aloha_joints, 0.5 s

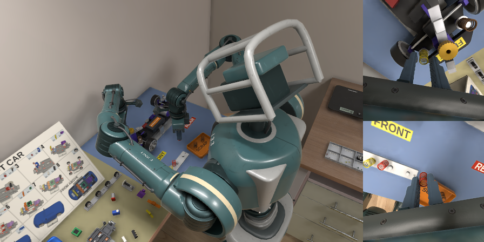R joints 105 32 -112 117 -85 73 42, 376 -97 93, 0 0 -100, 63 -77 0, 15. L joints 100 2 -115 51 114 -77 84, 582 27 107, 1 0 -100, -63 77 -1, 26. Torso joints 432. Base. Camera -125 494 938, 45 -55 -70, -80 -60 -4
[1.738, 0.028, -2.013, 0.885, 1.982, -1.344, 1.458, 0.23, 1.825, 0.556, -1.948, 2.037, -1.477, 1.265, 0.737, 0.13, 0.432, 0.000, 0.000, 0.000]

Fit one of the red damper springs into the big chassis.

[1.796, 0.045, -1.978, 0.915, 1.993, -1.401, 1.472, 0.23, 1.875, 0.657, -1.922, 1.733, -1.355, 1.384, 0.326, 0.00, 0.432, 0.000, 0.000, 0.000]
